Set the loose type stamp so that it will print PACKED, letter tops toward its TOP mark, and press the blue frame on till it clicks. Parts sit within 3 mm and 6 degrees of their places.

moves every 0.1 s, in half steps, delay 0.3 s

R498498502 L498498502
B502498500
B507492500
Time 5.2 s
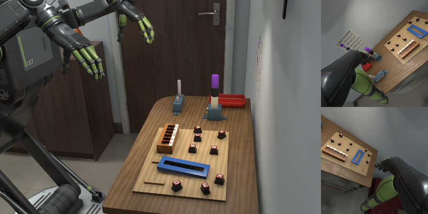C527 R441581462499600500593501463096t515488623i521606624m504606625r487607622l472604602e364565428 L473580542500600499407500538096t515512623i521394624m504394625r487393622l472396602e460554625

B514483500
B521475500
B527467500
B533461500
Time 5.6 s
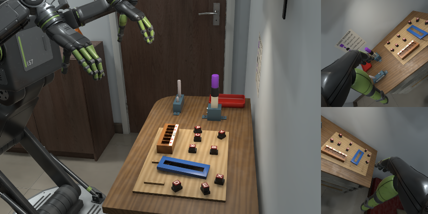C527 R442580460499600499593500463096t515488623i521606624m504606625r487607622l472604602e366565424 L474580539500600499407500538096t515512623i521394624m504394625r487393622l472396602e462554621

B537456500
B540453500
B542450500
R497500493 B498502502
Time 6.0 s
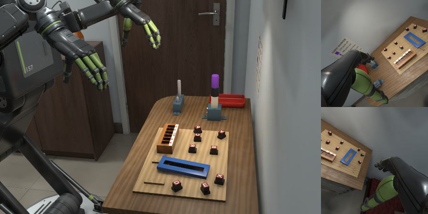C527 R450581435499600500593501463096t515488623i521606624m504606625r487607622l472604602e372565404 L482580514500600500408500538096t515512623i521394624m504394625r487393622l472396602e468554600

B496504500
R495494509 B494507494
R498500502 B494507491
R498500500 L500498500 B494506492
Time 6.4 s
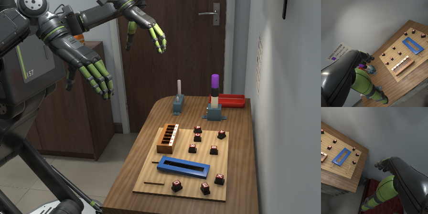C527 R451581434499600500593501463096t515488623i521606624m504606625r487607622l472604602e374565399 L482580513500600500407500537096t515512623i521394624m504394625r487393622l472396602e469554597

hold
L501498504 B495505494
R501500504
B496504496
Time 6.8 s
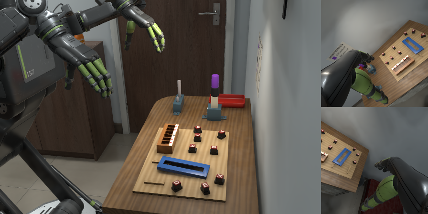C527 R450581434499600500593501463096t515488623i521606624m504606625r487607622l472604602e373565399 L481580513500600500408500538096t515512623i521394624m504394625r487393622l472396602e469554597

R506502501500500500500 L504500501 B496504496
hold
B496504497
R502500500 L502500500 B500500500
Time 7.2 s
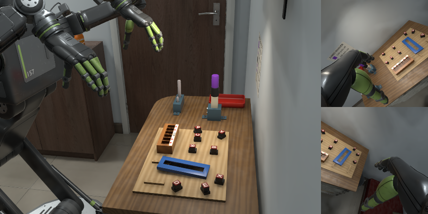C527 R448581435500600500593500462096t515488623i521606624m504606625r487607622l472604602e371565400 L480580514500600499408501538096t515512623i521394624m504394625r487393622l472396602e469553598

R506502503500500502500 L506504501500500500500
L508502497500500500500
R503504492500500500500
L495496503
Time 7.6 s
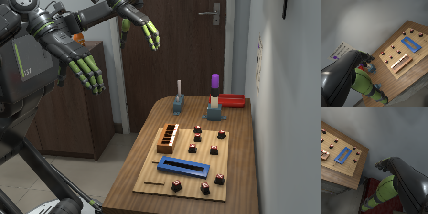C527 R446579436500600499593500462096t515488623i521606624m504606625r487607622l472604602e371565400 L479579515501600499408501539096t515512623i521394624m504394625r487393622l472396602e469554597

R493494507 L493496507
B504502500
B514505500
B527510499
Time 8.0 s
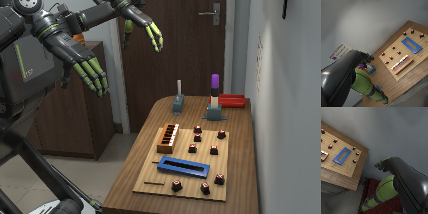C527 R447580435500600500593500462096t515488623i521606624m504606625r487607622l472604602e371565400 L480579514501600499408501539096t515512623i521394624m504394625r487393622l472396602e469554597

B538514499
B544516499
R510502503500500502500 B545516500
B540515500
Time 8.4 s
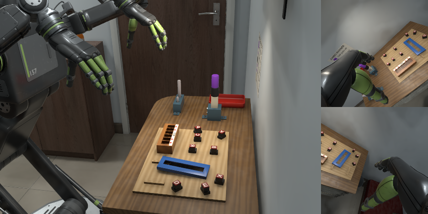C527 R457580434501600500592499462096t515488623i521606624m504606625r487607622l472604602e382565400 L489579513501600499408501539096t515512623i521394624m504394625r487393622l472396602e480554596

B530511500
B517506499
hold
hold
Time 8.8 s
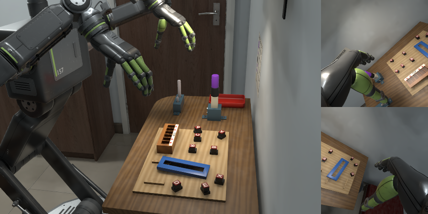C527 R478581434499600500592501462096t515488623i521606624m504606625r487607622l472604602e400565399 L510580512500600499408500539096t515512623i521394624m504394625r487393622l472396602e498554595

hold
hold
hold
hold
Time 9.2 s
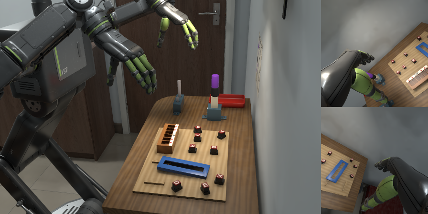C527 R476580433500600499592500462096t515488623i521606624m504606625r487607622l472604602e401565398 L509579512501600499408501539096t515512623i521394624m504394625r487393622l472396602e500554595

R500498502
hold
hold
hold
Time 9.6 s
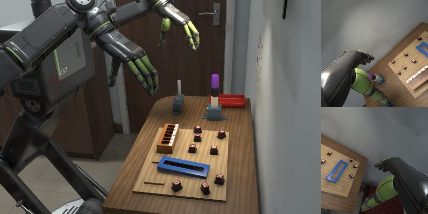C527 R478581433499600500592501462096t515488623i521606624m504606625r487607622l472604602e402565399 L511580512500600499408500539096t515512623i521394624m504394625r487393622l472396602e500554595

hold
Li498500500m500512501r500507501l500501501
Li496500500m500543488r500533498l502518507
Li495500500m501558464r501561474l505549500
